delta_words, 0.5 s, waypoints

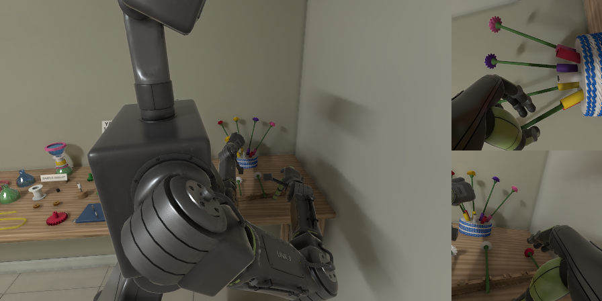R 185 521 829, -24 75 62, 42 -49 76, 96, tips 15 -12 123, 21 106 124, 4 106 125, -13 107 122, -28 104 102. L 14 496 1190, -34 33 88, -80 40 -45, 20, tips 15 -29 125, 24 -64 125, 6 -64 125, -10 -41 66, -22 -39 59. Base. Camera 637, -2 41 91, 100 4 0

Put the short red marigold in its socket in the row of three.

R right 0 L right 13 down 5 near 16 tipnear 3 cw 13 open 1t500500500i500500500m500500500r500500500l500500500 B500500500
